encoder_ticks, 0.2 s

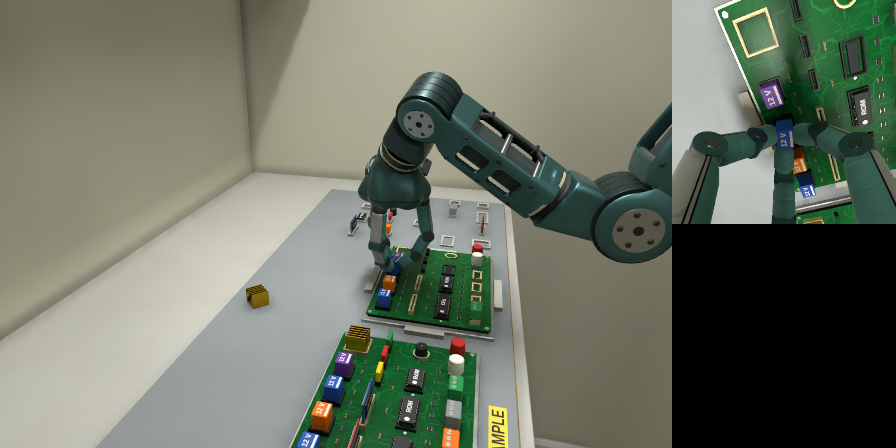R joints 12 20 105 -30 -96 -140, 487 -142 55, -1 0 -100, -45 90 0, 11, tips 0 -15 151, 14 8 151, -10 5 151. Torso joints 672. Base. Camera 560 524 388, 1 -92 -38, -100 -1 0
2183,2274,3237,1701,952,460,11,0,-15,151,14,8,151,-10,5,151,672,0,0,2048

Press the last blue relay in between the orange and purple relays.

2190,2261,3259,1744,981,395,0,1,-6,147,-1,-6,140,-5,6,150,672,0,0,2048
